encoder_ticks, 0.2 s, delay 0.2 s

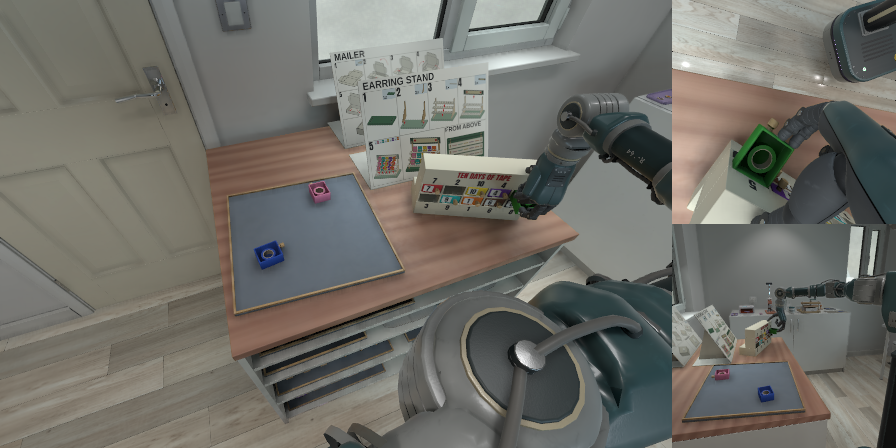R joints 91 126 -95 79 -91 82 8, 90 -750 953, 37 -54 -75, -42 62 -66, 78, tips 15 -5 124, 23 88 125, 6 88 125, -10 40 66, -22 39 60. Torso joints 697. Base. Head -50 48. Camera 100 -63 1417, 43 -51 -74, -77 -64 0
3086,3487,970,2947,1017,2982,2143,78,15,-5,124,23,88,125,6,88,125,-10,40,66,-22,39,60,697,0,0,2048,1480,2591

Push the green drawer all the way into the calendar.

3094,3487,958,2944,1009,2955,2140,43,15,28,121,24,86,125,6,87,125,-10,41,66,-21,39,60,696,0,0,2048,1480,2591
